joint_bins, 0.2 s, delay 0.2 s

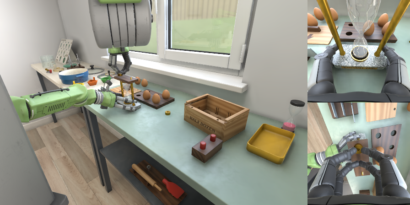R joints -28 20 57 26 134 128 -158, 555 57 181, 1 0 -100, 77 -63 0, 9, tips 19 -12 144, 18 13 145, -18 5 141, -18 -5 141. L joints -9 -14 4 90 60 -30 38, 532 40 30, 77 -47 -42, -52 -85 0, 102, tips 18 63 149, 18 -55 151, -18 -73 146, -18 79 144. Torso joints 823. Base. Camera -190 -322 390, 87 25 -43, 26 -96 -4

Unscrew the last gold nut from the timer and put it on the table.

129 129 127 127 129 128 127 77 128 124 128 128 132 128 128 129 128 128 127 128 128 128 128 128 128 128 128 176 128 130 128 128 127 128 128 126 128 128 130 128 128 128 128 128
